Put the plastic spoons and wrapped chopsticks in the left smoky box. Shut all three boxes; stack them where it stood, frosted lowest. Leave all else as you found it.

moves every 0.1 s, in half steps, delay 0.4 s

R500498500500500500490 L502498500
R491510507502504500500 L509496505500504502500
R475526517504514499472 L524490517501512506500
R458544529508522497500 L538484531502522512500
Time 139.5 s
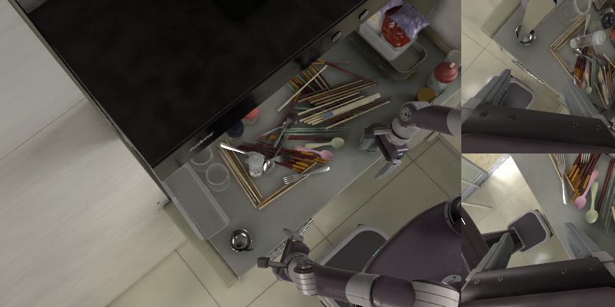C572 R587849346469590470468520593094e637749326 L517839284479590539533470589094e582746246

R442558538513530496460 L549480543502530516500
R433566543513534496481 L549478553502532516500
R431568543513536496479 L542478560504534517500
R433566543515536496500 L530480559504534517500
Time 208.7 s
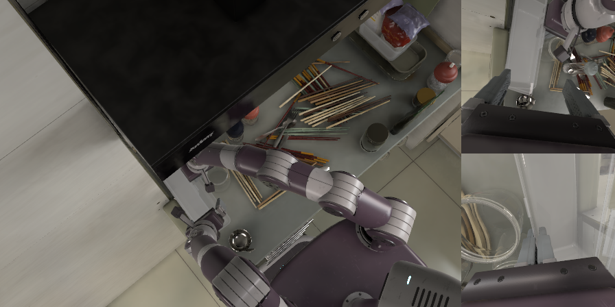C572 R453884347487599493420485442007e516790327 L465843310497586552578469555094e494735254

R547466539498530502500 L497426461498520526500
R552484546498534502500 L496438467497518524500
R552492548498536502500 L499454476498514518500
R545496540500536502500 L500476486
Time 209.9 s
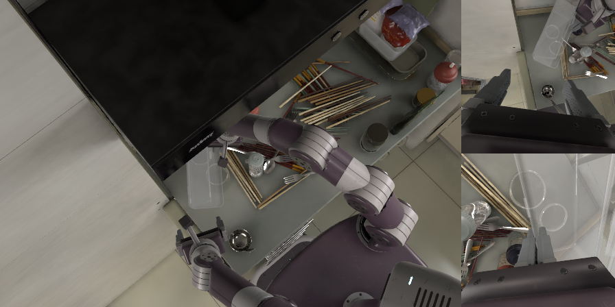C572 R472859363475597501403475495007e534763331 L464811295483583553595500531094e522728229

R503498505502534502500
R501498506500534502500
R499498506500534502500
R490500511500536502500
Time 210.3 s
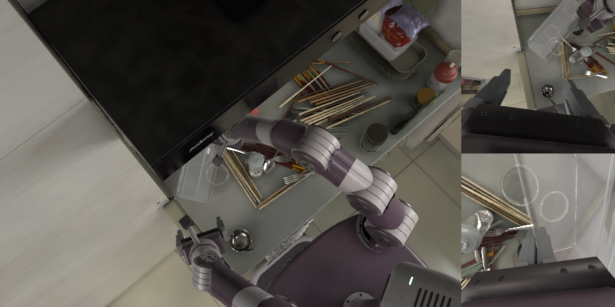C572 R474859365475597508406474522007e535761330 L464811295483583553595500531094e522728229

R482498516502536502500
R469498520501534504500
R457500522501534504500
R448502529502528502500
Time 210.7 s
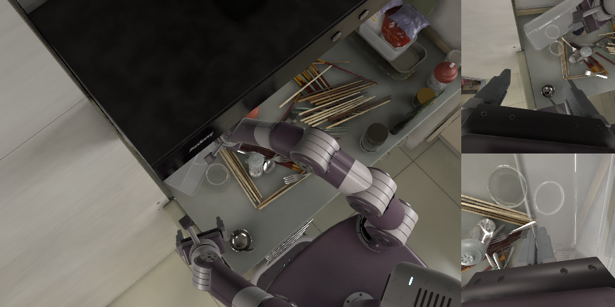C572 R474859367477596515415473546007e534761329 L464811295483583553595500531094e522728229

R444510537502520502500
R444528543500510502500
R449550546498504500500
R470574528498500500500
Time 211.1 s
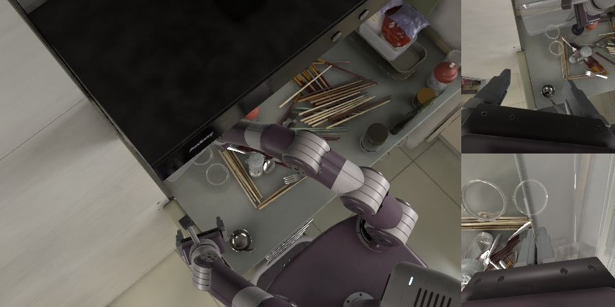C572 R467860371481596521431472567007e528767330 L464811295483583553595500531094e522728229

R490590511
R500580502500498502500
R502560500
R502532500
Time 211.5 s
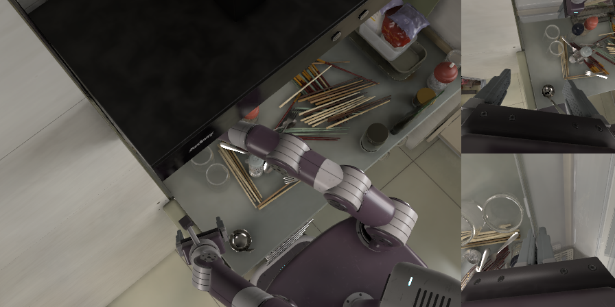C572 R455866380485597521438474574007e520786335 L464811295483583553595500531094e523728229

hold
R502498498500500500500
hold
hold
